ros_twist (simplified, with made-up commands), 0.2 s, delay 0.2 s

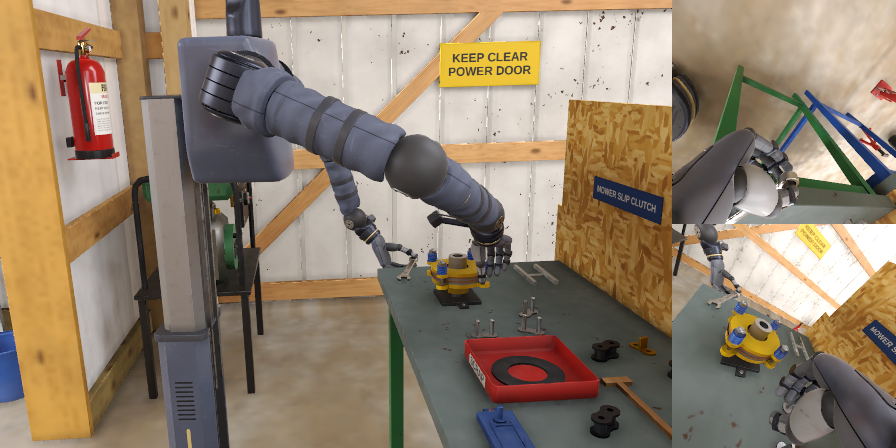R 544 22 126, 6 19 -98, 34 92 20, 17, tips 15 31 125, 21 63 126, 4 63 125, -12 63 122, -28 65 110. L 443 534 0, 95 -30 -11, 11 -3 99, 15, tips 15 -33 125, 21 -63 125, 4 -62 125, -13 -62 122, -28 -63 110. Base. Camera 254 -1214 553, -3 97 -24, 100 2 -3

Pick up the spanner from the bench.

right_twist: {linear: {x: 0.000, y: 0.000, z: 0.000}, angular: {x: 0.00, y: 0.00, z: 0.00}}
right_gripper: {position: 0.017}
right_thumb: {thumb_x: 0.000, thumb_y: 0.000, thumb_z: 0.000}
right_index: {index_x: 0.000, index_y: 0.000, index_z: 0.000}
right_middle: {middle_x: 0.000, middle_y: 0.000, middle_z: 0.000}
right_ring: {ring_x: 0.000, ring_y: 0.000, ring_z: 0.000}
right_little: {little_x: 0.000, little_y: 0.000, little_z: 0.000}
left_twist: {linear: {x: 0.000, y: 0.000, z: 0.000}, angular: {x: 0.00, y: 0.00, z: 0.00}}
left_gripper: {position: 0.004}
left_thumb: {thumb_x: 0.000, thumb_y: 0.005, thumb_z: 0.001}
left_index: {index_x: 0.000, index_y: 0.017, index_z: 0.000}
left_middle: {middle_x: 0.000, middle_y: 0.016, middle_z: 0.000}
left_ring: {ring_x: 0.000, ring_y: 0.016, ring_z: 0.000}
left_little: {little_x: -0.001, little_y: 0.017, little_z: 0.000}
cmd_vel: {linear: {x: 0.000, y: 0.000}, angular: {z: 0.00}}
